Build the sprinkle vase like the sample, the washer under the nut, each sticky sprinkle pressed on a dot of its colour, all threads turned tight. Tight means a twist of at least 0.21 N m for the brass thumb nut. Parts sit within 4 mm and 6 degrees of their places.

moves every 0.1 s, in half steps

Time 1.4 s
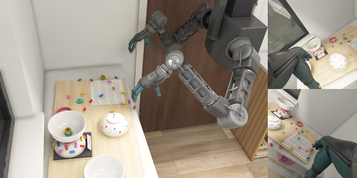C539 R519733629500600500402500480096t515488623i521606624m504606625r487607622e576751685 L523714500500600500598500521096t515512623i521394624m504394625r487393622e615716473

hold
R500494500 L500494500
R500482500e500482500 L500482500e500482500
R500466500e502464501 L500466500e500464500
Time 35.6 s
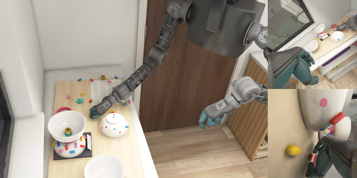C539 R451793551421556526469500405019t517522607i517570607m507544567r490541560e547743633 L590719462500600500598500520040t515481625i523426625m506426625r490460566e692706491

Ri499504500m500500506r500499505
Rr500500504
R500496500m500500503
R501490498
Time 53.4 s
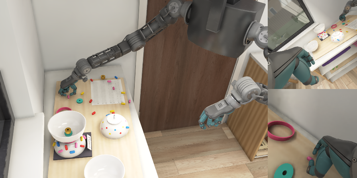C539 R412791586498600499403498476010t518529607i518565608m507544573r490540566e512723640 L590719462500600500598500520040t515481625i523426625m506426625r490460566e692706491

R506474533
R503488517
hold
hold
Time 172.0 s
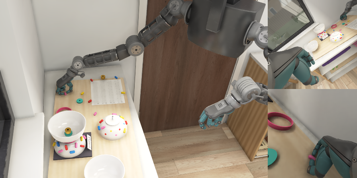C539 R406795592500600500411500455009t517529607i518563608m507544570r490541562e510721623 L590719462500600500598500520040t515481625i523426625m506426625r490460566e692706491

Rt500498500m500500504
Rr500499503
R500498500i500500499
R500492500
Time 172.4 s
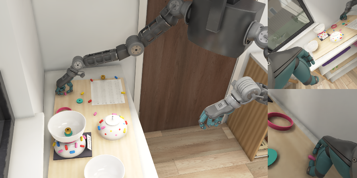C539 R406795592500600500411500455012t517528607i518566608m507544574r490540565e510721623 L590719462500600500598500520040t515481625i523426625m506426625r490460566e692706491

R499478504r500500501
R501450516
R502434521
R503458514
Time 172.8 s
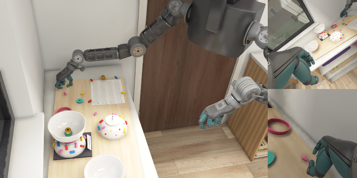C539 R406784596500600500411500455011t517528607i518566607m507544574r490540566e513724626 L590719462500600500598500520040t515481625i523426625m506426625r490460566e692706491

R501488503500500500500
hold
hold
hold
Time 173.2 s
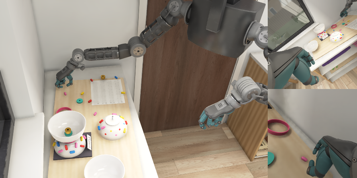C539 R406784595500600500411500455011t517528607i518566607m507544574r490540566e514725626 L590719462500600500598500520040t515481625i523426625m506426625r490460566e692706491

R501484498507500505500
R504472498518498510500
R508492496529498518500
R506520495536496522500
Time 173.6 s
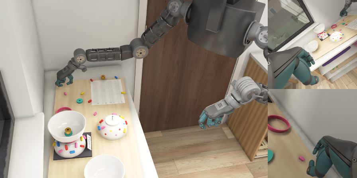C539 R406782595490598516412498453011t517528607i518566607m507544574r490540566e517728626 L590719462500600500598500520040t515481625i523426625m506426625r490460566e692706491

R506534495529496518500
R502532497516498509500
R500520500507500505500
hold
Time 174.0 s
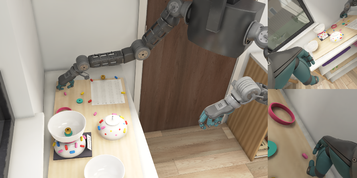C539 R406787595483595526412498452011t517528607i518566607m507544574r490540566e519729625 L590719462500600500598500520040t515481625i523426625m506426625r490460566e692706491

hold
hold
R496514492
R493530485499498497500
